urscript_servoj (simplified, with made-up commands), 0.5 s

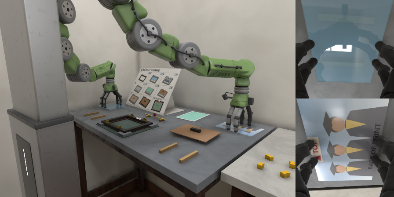R joints 28 32 23 30 148 102 132, 567 -454 865, 0 0 -100, 98 -19 0, 104, tips 18 -60 147, 18 60 147, -18 60 147, -18 -61 147. L joints 21 -10 47 63 137 124 -70, 460 346 877, 0 0 -100, 99 -10 0, 104, tips 18 60 147, 18 -60 146, -18 -60 146, -18 62 146. Torso joints 807. Base. Camera -343 -696 1167, 74 65 -19, 66 -75 -2
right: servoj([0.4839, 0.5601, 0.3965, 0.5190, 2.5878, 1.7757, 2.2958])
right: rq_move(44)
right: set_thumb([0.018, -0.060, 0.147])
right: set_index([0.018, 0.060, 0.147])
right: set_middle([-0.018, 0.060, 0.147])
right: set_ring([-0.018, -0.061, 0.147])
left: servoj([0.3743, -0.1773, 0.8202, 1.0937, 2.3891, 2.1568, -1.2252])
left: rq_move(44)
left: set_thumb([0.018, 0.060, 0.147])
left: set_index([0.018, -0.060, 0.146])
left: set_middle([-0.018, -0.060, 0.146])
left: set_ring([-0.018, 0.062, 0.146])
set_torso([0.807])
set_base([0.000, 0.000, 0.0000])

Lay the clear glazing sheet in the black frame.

right: servoj([0.4848, 0.4795, 0.5653, 0.5705, 2.4918, 1.9737, 2.1972])
right: rq_move(75)
right: set_thumb([0.018, -0.027, 0.146])
right: set_index([0.018, 0.011, 0.143])
right: set_middle([-0.018, 0.010, 0.143])
right: set_ring([-0.018, -0.010, 0.143])
left: servoj([0.3755, -0.2147, 0.9386, 1.1019, 2.2960, 2.3052, -1.3206])
left: rq_move(73)
left: set_thumb([0.018, 0.027, 0.146])
left: set_index([0.018, -0.008, 0.141])
left: set_middle([-0.018, -0.009, 0.141])
left: set_ring([-0.018, 0.008, 0.141])
set_base([0.000, 0.000, -0.0001])
